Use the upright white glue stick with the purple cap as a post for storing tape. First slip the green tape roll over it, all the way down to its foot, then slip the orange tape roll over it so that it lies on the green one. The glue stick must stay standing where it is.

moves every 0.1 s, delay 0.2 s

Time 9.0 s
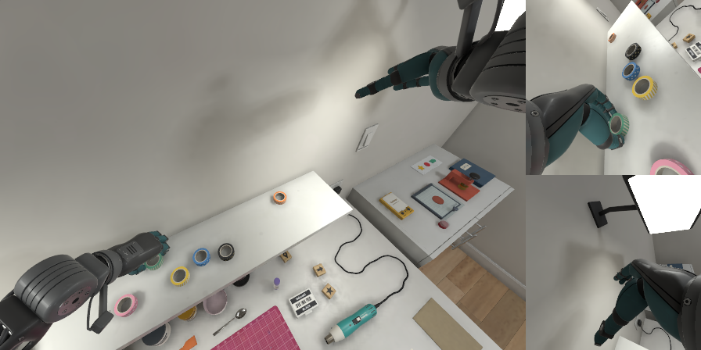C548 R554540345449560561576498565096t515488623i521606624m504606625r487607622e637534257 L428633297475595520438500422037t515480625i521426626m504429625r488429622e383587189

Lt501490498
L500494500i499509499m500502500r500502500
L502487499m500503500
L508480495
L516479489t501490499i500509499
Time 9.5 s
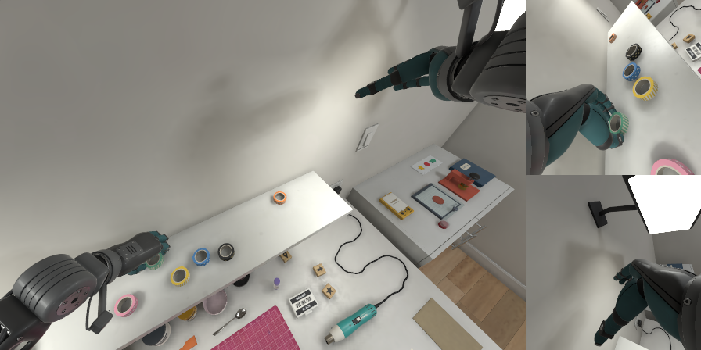C548 R554540345449560561576498565096t515488623i521606624m504606625r487607622e637534257 L428632297475595520438500422036t515477624i521425625m504427625r488430622e383586189

L528480482500501500500e498491498
L537483477e499491501
L545487473500502499500
L549493472
L551500471500502500500
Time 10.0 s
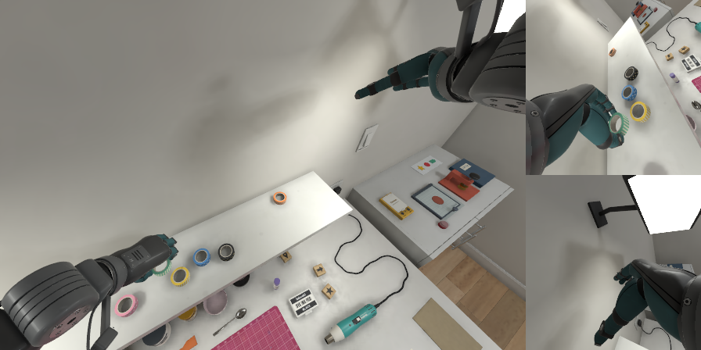C548 R554541345449560561576498565096t515488623i521606624m504606625r487607622e637534257 L440623289475595520437500422036t515478625i521426626m504428625r488431622e382583188

L552507473499502500500
L552514475499502500500
L551519478500503500500
L550524482500503500500e515518529
L549528485500503500500
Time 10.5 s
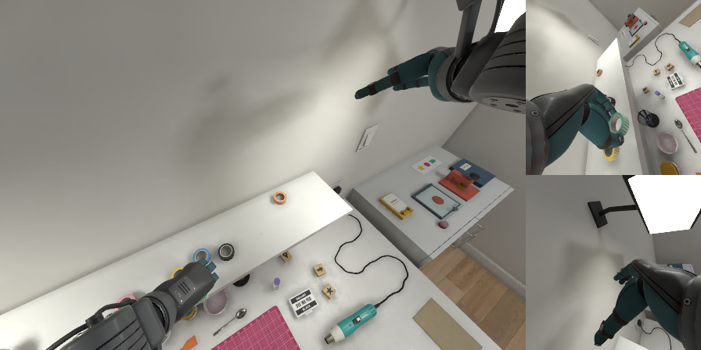C548 R554540345449560561576498565096t515488623i521606624m504606625r487607622e637534257 L466625275476595520435500424036t515478625i521426626m504428625r488431622e385586196

L547533489
L545537493500502499500
L542540498500503500500
L540542503500503500500
L537545509500503500500e531525520
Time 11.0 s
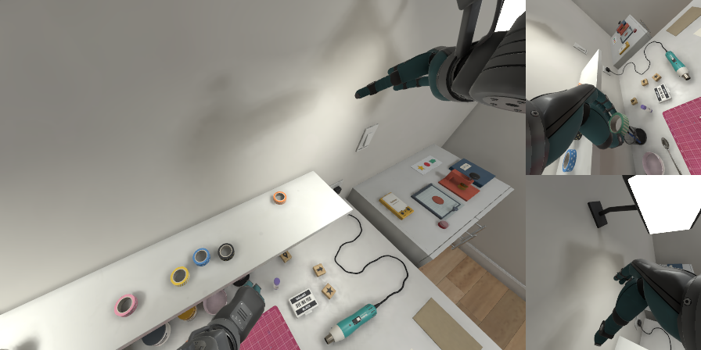C548 R554540345449560561576498565096t515488623i521606624m504606625r487607622e637534257 L491643270478595522431500428036t515478625i521426626m504428625r488431622e398601213

L534546514
L529546520500502500500
L526545525500503500500
L522544531
L518542536500502499500e528512513
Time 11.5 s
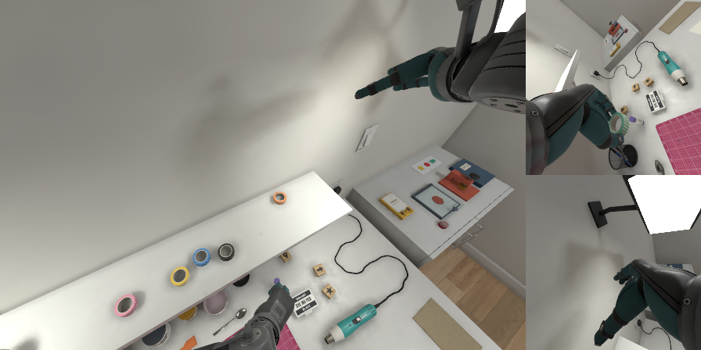C548 R554541345449560561576498565096t515488623i521606624m504606625r487607622e637534257 L508666278478595522428500431036t515478625i521426626m504428625r488431622e414613221

L514539539500502499500e527508514
L509535542e526505513
L505529539e524503511
L503523534501501500500
L500515525501501500500
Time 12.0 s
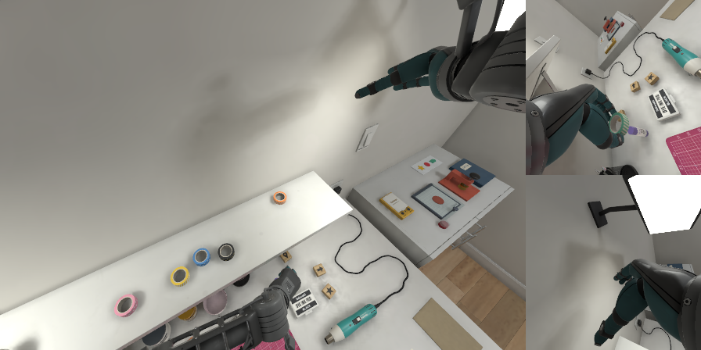C548 R554540345449560561576498565096t515488623i521606624m504606625r487607622e637534257 L515683295479595523426500432036t515478625i521426626m504428625r488431622e426617227

L499510516
L499505508
L499503505
L500502502
hold
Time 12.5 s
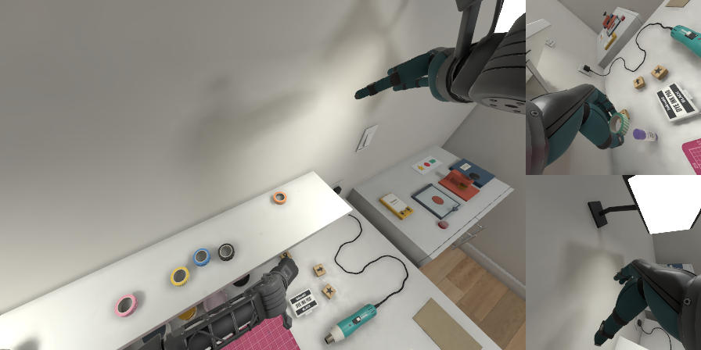C548 R554541345449560561576498565096t515488623i521606624m504606625r487607622e637534257 L515690304479595523426500433036t515478625i521426626m504428625r488431622e433618230

hold
L500500500
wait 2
L497507500500500499500
L494514500500500498500
L491521500499500498500
L492523500
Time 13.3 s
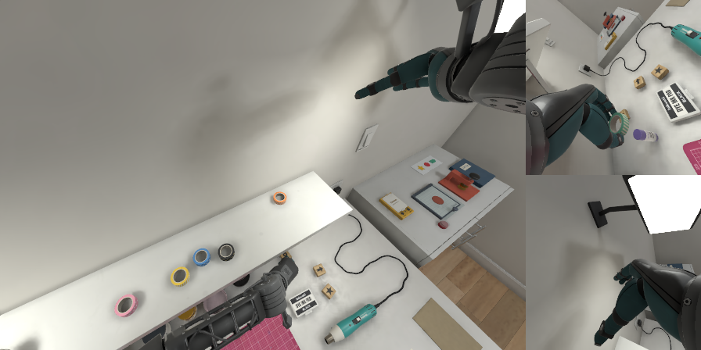C548 R554541345449560561576498565096t515488623i521606624m504606625r487607622e637534257 L515691305480595524426501433036t515478625i521426626m504428625r488431622e433619230

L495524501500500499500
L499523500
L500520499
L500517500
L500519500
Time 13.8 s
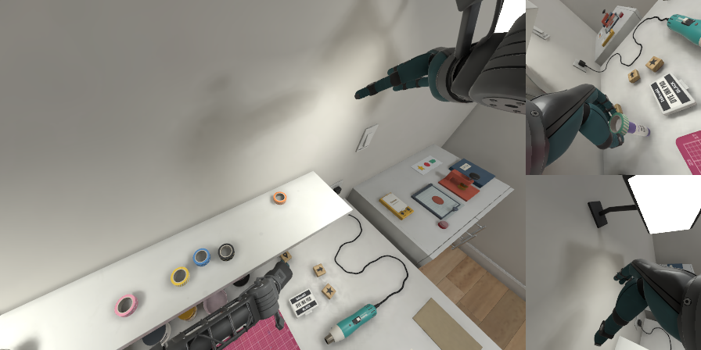C548 R554541345449560561576498565096t515488623i521606624m504606625r487607622e637534257 L512703305482596523426502433036t515478625i521426626m504428625r488431622e436624227

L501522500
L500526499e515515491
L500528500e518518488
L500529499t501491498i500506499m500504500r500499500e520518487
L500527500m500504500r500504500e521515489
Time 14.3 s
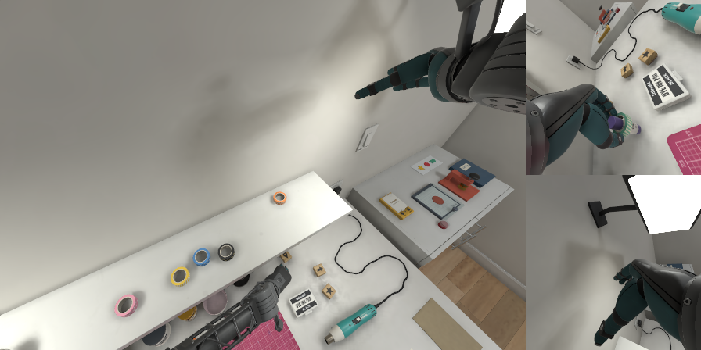C548 R554541345449560561576498565096t515488623i521606624m504606625r487607622e637534257 L512713305482596523426502433028t515473624i521430625m504429625r488431622e440627225

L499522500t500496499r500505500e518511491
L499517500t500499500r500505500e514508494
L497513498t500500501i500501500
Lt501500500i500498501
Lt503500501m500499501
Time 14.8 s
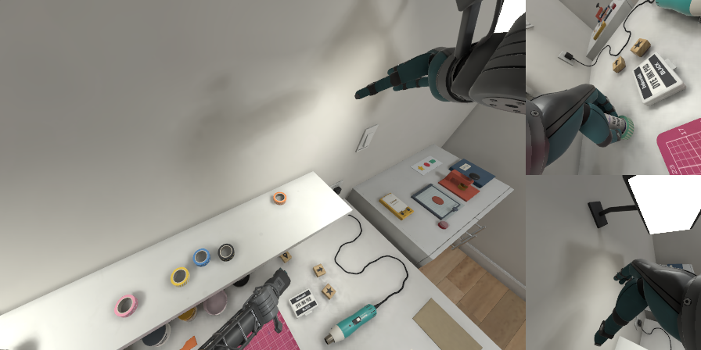C548 R554541345449560561576498565096t515488623i521606624m504606625r487607622e637534257 L513723306483596524425503433019t514469623i521436623m504433625r488436622e449634220

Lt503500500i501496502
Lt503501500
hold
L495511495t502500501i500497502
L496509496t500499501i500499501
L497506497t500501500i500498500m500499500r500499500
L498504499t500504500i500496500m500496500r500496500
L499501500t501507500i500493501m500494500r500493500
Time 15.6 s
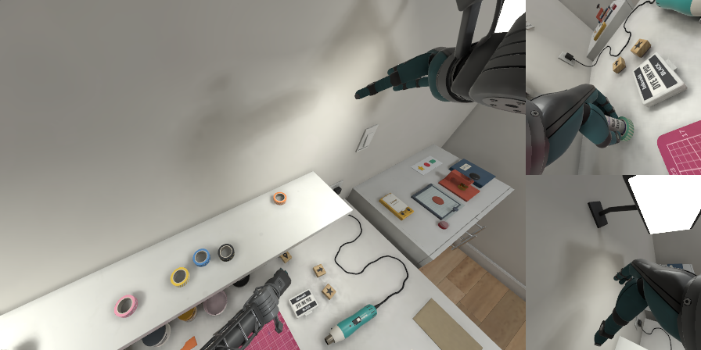C548 R554540345449560561576498565096t515488623i521606624m504606625r487607622e637534257 L514723306483596524425504433021t512472624i520438623m504432625r488437622e449634219

L499498500t502519501i501479503m500487500r500483500
L499496500t504521501i501478503m500489500
L500496500t503514500i501489501r500489500
L500496501t502502500i500499500
hold
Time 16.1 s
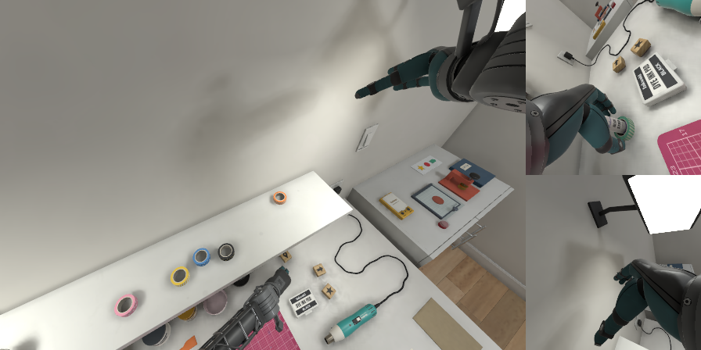C548 R554540345449560561576498565096t515488623i521606624m504606625r487607622e637534257 L513722306482596523426502433060t514492624i521416626m504418626r488419622e449634220

Lt500497500i500501500
hold
Lt500499500
hold
L500495500
L501487500
L500477500
L500470500
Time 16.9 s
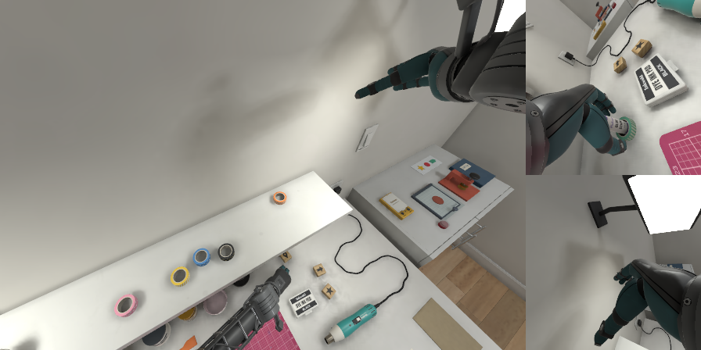C548 R554540345449560561576498565096t515488623i521606624m504606625r487607622e637534257 L513720306482596523426502433056t515489624i521418626m504418626r488417622e447633220

L500468499
L503471496
L509472491
L515470484e490497500
L521465478500502500500e491497500
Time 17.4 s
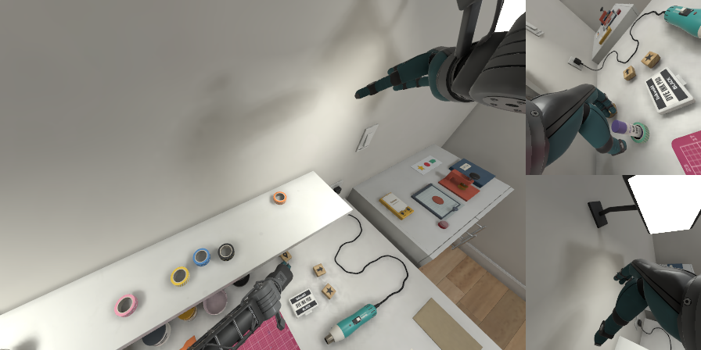C548 R554540345449560561576498565096t515488623i521606624m504606625r487607622e637534257 L514706305482596523426502433056t515489624i521418626m504418626r488417622e440631220

L524460476500503501500e493497501
L524455477500503501500e497496503
L524452480500503501500e499493507
L521449484500504501500
L519447489500504501500
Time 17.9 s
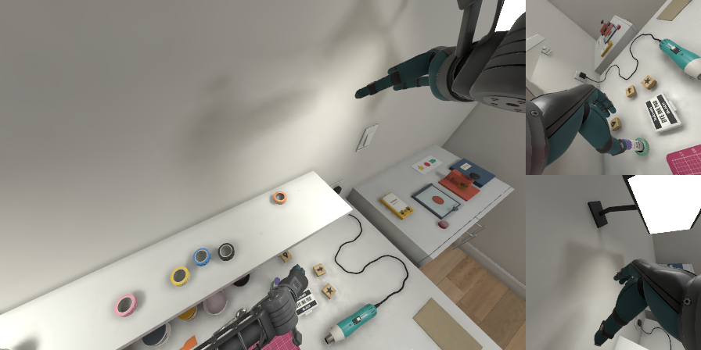C548 R554540345449560561576498565096t515488623i521606624m504606625r487607622e637534257 L525686294482595524423502436056t515489624i521418626m504418626r488417622e437629221

L515445495500504500500
L513444500500505500500
L509444507501505501500e502474524
L506444514501505501500e497457533
L501446522501505501500e494446535
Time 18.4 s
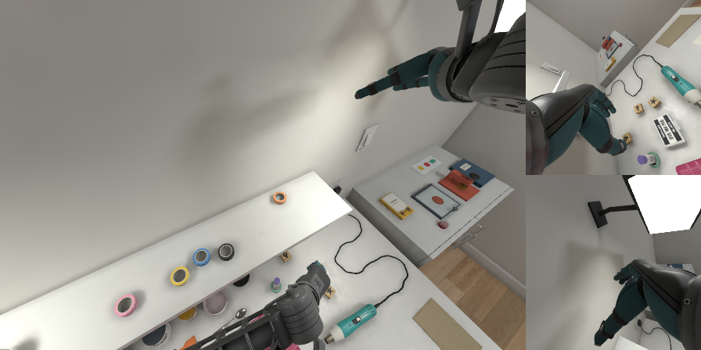C548 R554540345449560561576498565096t515488623i521606624m504606625r487607622e637534257 L533659290483595526419502442056t515489624i521418626m504418626r488417622e438621230

L497449528500505501500e493442531
L494454533500505501500e493438526
L491458538500505500500e495442520
L487463543501504500500e497448514
L485470546501504500500e502459510
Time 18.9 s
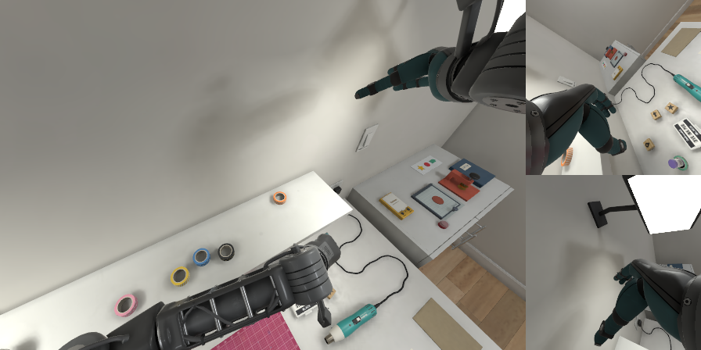C548 R554540345449560561576498565096t515488623i521606624m504606625r487607622e637534257 L532633303483594529414500449056t515489624i521418626m504418626r488417622e435592244

L483476549501504501500e505465507
L481482552500504501500e510478505
L480489552500504500500e516487506
L480496551501503500500e519489506
L481500547501502500500e523493506
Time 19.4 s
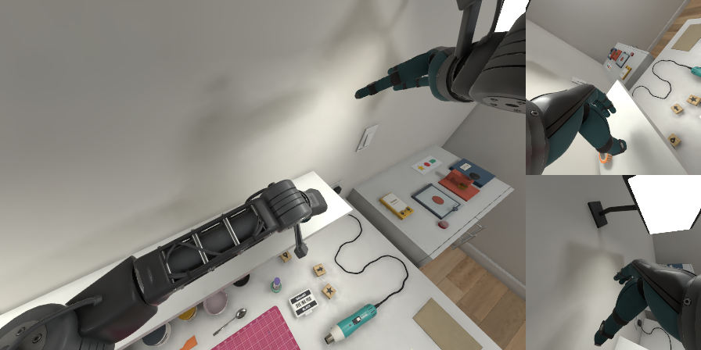C548 R554540345449560561576498565096t515488623i521606624m504606625r487607622e637534257 L524620327484594530410499456056t515489624i521418626m504418626r488417622e439577248

L483504541
L488506530501501500500
L492507519
L495506510
L497504505
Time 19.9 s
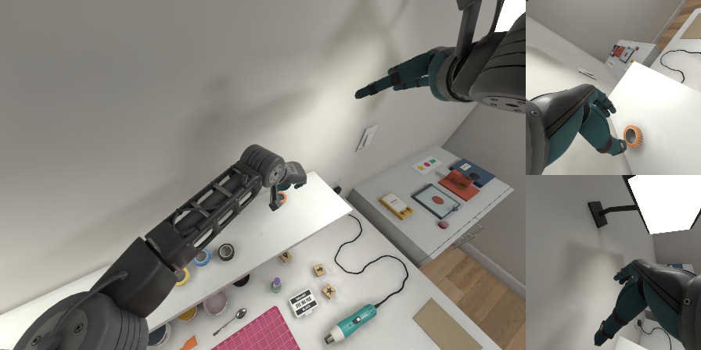C548 R554540345449560561576498565096t515488623i521606624m504606625r487607622e637534257 L517621347486594531409500459056t515489624i521418626m504418626r488417622e449576250

L499502502
L500502501
hold
hold
hold
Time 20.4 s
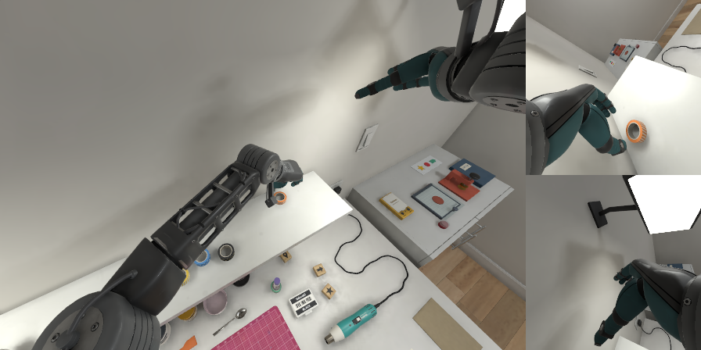C548 R554540345449560561576498565096t515488623i521606624m504606625r487607622e637534257 L515623350486594532409500459056t515489624i521418626m504418626r488417622e451578251

hold
hold
L499500500
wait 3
L497506497
L494512495
L494518495
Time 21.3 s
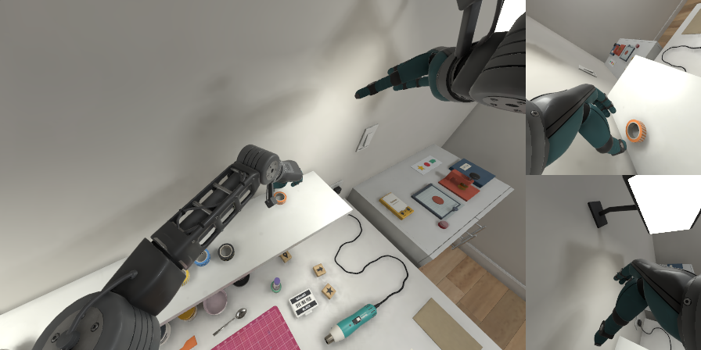C548 R554540345449560561576498565096t515488623i521606624m504606625r487607622e637534257 L515623349486594532409500459056t515489624i521418626m504418626r488417622e451578250

L497519497
L499517499
L499514500
L500509500
hold
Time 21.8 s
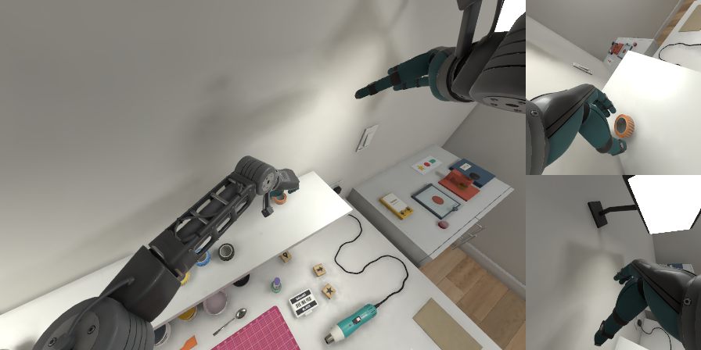C548 R554540345449560561576498565096t515488623i521606624m504606625r487607622e637534257 L513631348486594532409500459056t515489624i521418626m504418626r488417622e448582250

L500501500
hold
hold
Lt500488500i500512500m500512500r500512500
hold
Lt500489500i500511500m500511500r500511500
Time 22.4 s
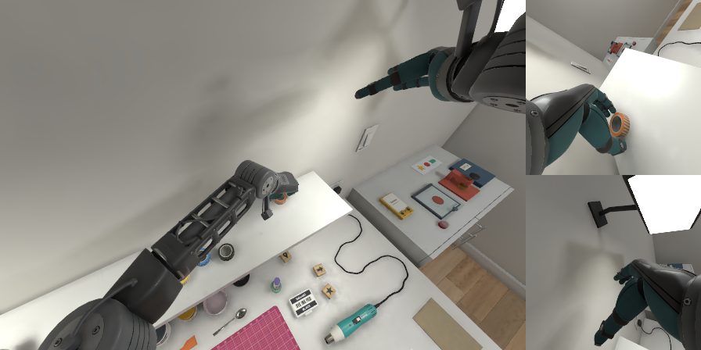C548 R554540345449560561576498565096t515488623i521606624m504606625r487607622e637534257 L513633348486594532409500459051t515486624i521420626m504420626r488420622e448583249

Lt500498499i500501499m500500499
Lt501495499i500503499m500498499
Lt501490498i500505498m500499499
L500496500t501491499
L501489499t501490499i500508499m500503500r500502500
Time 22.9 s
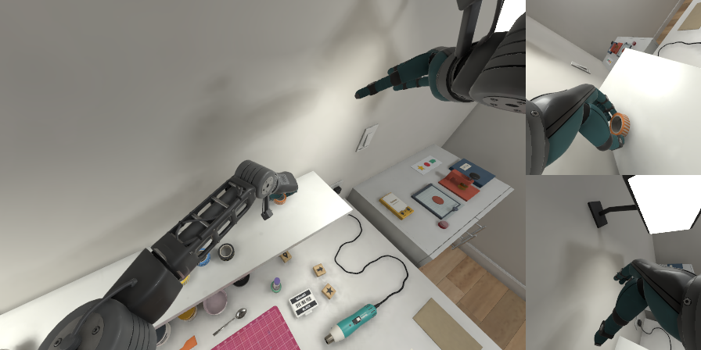C548 R554540345449560561576498565096t515488623i521606624m504606625r487607622e637534257 L513633348486594532409500459037t515479624i521426625m504428625r488431622e448583249

L502482494i499509499
L505477486i499510499m500503500r500502500e486485500
L508475475499499500500t501490498i499511498r500502500e478483497
L513476462499498500500e475481497
L516483452499497500500e471484493
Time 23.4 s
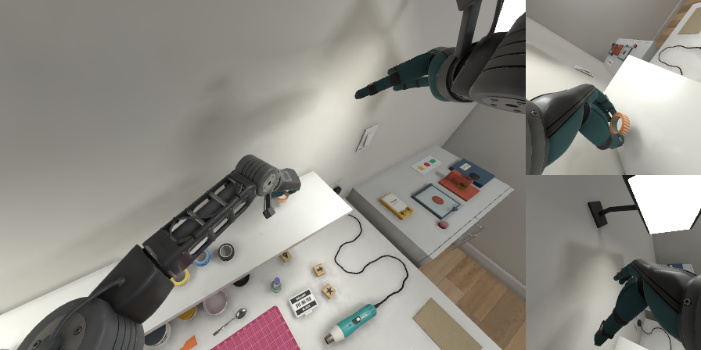C548 R554541345449560561576498565096t515488623i521606624m504606625r487607622e637535257 L515626344485594532409500459035t515479624i521426626m504430625r488433622e445580249

L519490446500497500500e475487493
L519501444500496500500e481493494
L520510444499495500500e486496495
L517522447499495500500e490505496
L515531450499495500500e494525496
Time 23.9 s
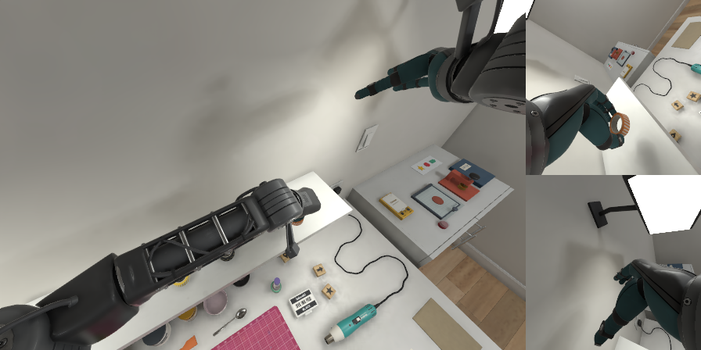C548 R554541345449560561576498565096t515488623i521606624m504606625r487607622e637535257 L524621316483594531412500453035t515479624i521426625m504430625r488434622e431573246

L512538455499495500500e498545494
L509545461499494500500e501561489
L504552470500494500500e502559486
L500556478500494500500e501548485
L495558487500495500500
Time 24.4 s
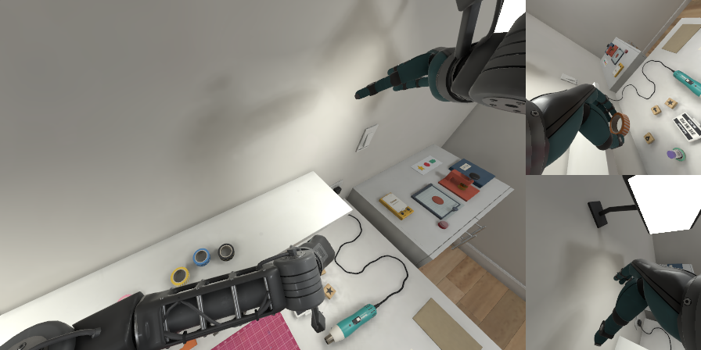C548 R554541345449560561576498565096t515488623i521606624m504606625r487607622e637535257 L529638296481594529416500445035t515479624i521426625m504430625r488434622e430588243

L491558494500495500500
L487558502500495500500
L483558509500495500500e500522487
L481555515500496500500
L479551520500496500500
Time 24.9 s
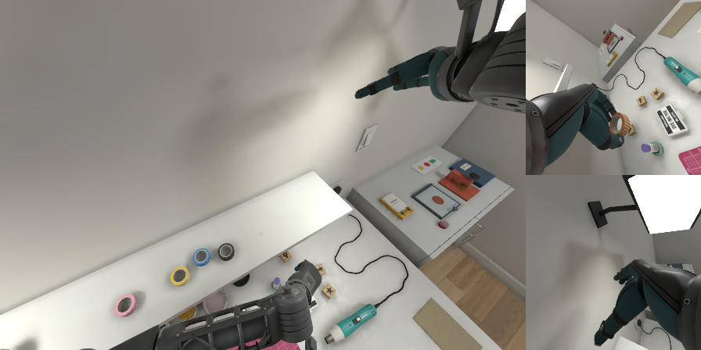C548 R554540345449560561576498565096t515488623i521606624m504606625r487607622e637534257 L525667292478594527422500437035t515479624i521426625m504430625r488434622e430608236

L480545521500497500500
L481538521500498500500
L485528517500499500500
L490519512
L495511507
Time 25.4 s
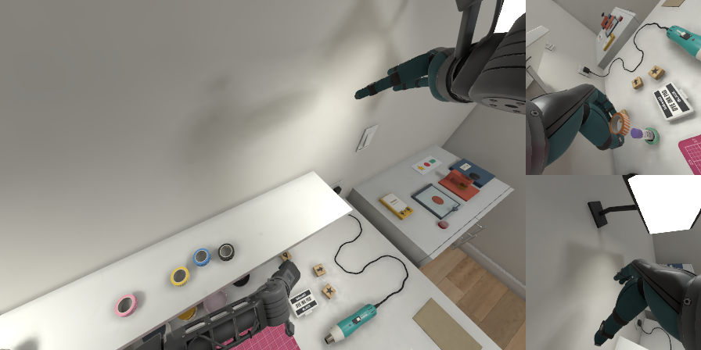C548 R554541345449560561576498565096t515488623i521606624m504606625r487607622e637535257 L514692303477594525426499433035t515479624i521426625m504430625r488434622e433617231

L498506504
L499503502
hold
L500501500
hold
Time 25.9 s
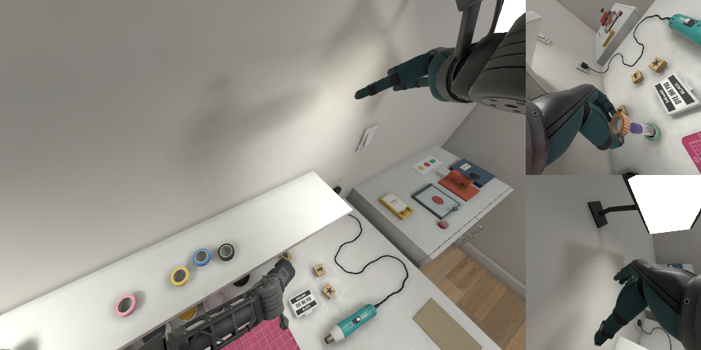C548 R554541345449560561576498565096t515488623i521606624m504606625r487607622e637535257 L513695305477594525426500433035t515479624i521426625m504430625r488434622e434618231

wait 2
L499508501e502500501
L498516501
L498521501
L499521500e509514492
L500520500e510518489
